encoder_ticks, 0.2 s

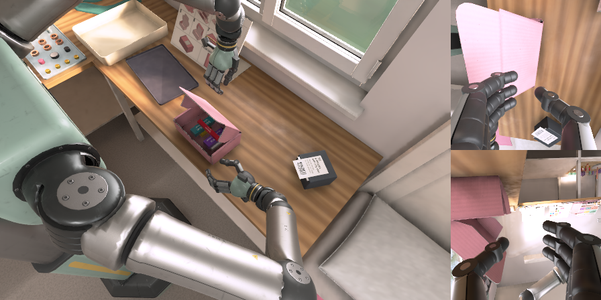R joints 69 66 -117 94 -8 59 -54, 399 -194 900, -13 96 -24, -99 -13 1, 50, tips 0 -35 145, 23 33 146, 0 33 147, -23 33 147. L joints 113 -5 -120 65 -73 40 -23, 576 -23 1059, -12 0 -99, 99 -2 -12, 25, tips 0 22 145, 23 -21 147, 0 -21 147, -23 -21 146. Torso joints 783. Base. Camera 148 -462 1696, 36 33 -87, 72 -69 3
2829,2798,715,3122,1954,2717,1436,50,0,-35,145,23,33,146,0,33,147,-23,33,147,3334,1993,678,2785,1217,2508,1784,25,0,22,145,23,-21,147,0,-21,147,-23,-21,146,783,0,0,2048

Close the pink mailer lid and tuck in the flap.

2810,2777,726,3123,1966,2695,1445,54,0,-38,145,23,37,146,0,36,147,-23,37,147,3327,2014,697,2828,1222,2479,1810,31,0,26,145,23,-25,147,0,-25,147,-23,-24,146,783,0,0,2048
